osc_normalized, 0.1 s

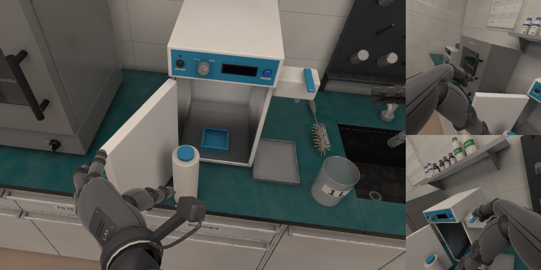R 567 -109 460, 0 88 -47, 97 11 21, 96, tips 17 -13 122, 29 106 124, 6 107 125, -18 107 121. L 336 348 480, 81 -7 -58, -21 -96 -18, 96, tips 17 13 122, 29 -106 123, 6 -107 125, -18 -107 121. Camera 94 228 863, 67 5 -74, 12 -99 4

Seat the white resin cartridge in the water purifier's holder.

[0.009, 0.000, 0.048, 0.000, 0.000, 0.000, -1.00, 0.000, 0.000, 0.000, 0.000, 0.000, 0.000, 0.000, 0.000, 0.000, 0.000, 0.000, 0.000, 0.004, -0.002, 0.052, 0.000, 0.000, 0.000, -1.00, 0.000, 0.000, 0.000, 0.000, 0.000, 0.000, 0.000, 0.000, 0.000, 0.000, 0.000, 0.000]
